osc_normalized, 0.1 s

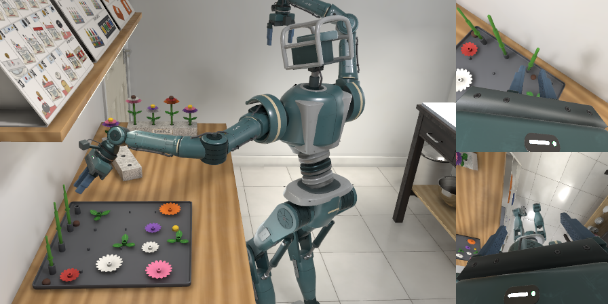R 395 -132 485, 0 0 -100, 0 -100 0, 110. L 142 875 165, 10 66 -74, 99 -14 0, 28. Base. Camera -1088 1168 899, 73 -51 -45, -56 -83 4

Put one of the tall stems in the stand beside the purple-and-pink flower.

[0.000, 0.000, 0.000, 0.000, 0.000, 0.000, -1.00, 0.007, 0.044, -0.063, 0.000, 0.000, 0.000, 0.50, 0.000, 0.000, 0.000]
